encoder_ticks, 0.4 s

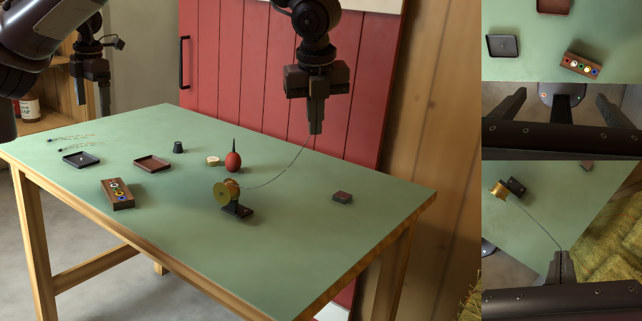R joints -24 131 9 77 -63 40 56, 519 -528 299, 20 3 -98, 72 -68 13, 0. L joints 152 9 -131 124 -34 38 -159, 361 32 237, 0 0 -100, 0 -100 0, 110. Torso joints 760. Camera -168 -995 573, 66 64 -39, 70 -71 4
1774,3533,2153,2925,1328,2502,2683,0,3782,2153,555,3455,1658,2482,235,110,760

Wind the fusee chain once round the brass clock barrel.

1741,3520,2197,3018,1344,2447,2765,3,3782,2153,556,3455,1658,2482,236,110,760
